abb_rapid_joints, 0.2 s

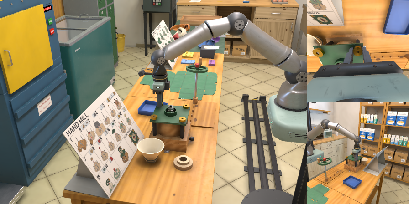R joints -8 48 13 71 -11 63 21, 657 176 161, 0 0 -100, 3 -100 0, 27. Torso joints 577. Base. Camera 382 1473 851, 20 -87 -46, -98 -22 -2
MoveAbsJ [-8.4,47.7,13.4,70.5,-11.3,62.8,20.9], vmax, fine, tool0;
g_MoveTo 27.0;
Set_torso [576.5];
Set_base [0.0,0.0,0.0];

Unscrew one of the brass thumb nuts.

MoveAbsJ [-5.1,48.4,19.3,70.6,-16.1,63.3,-4.0], vmax, fine, tool0;
g_MoveTo 0.0;
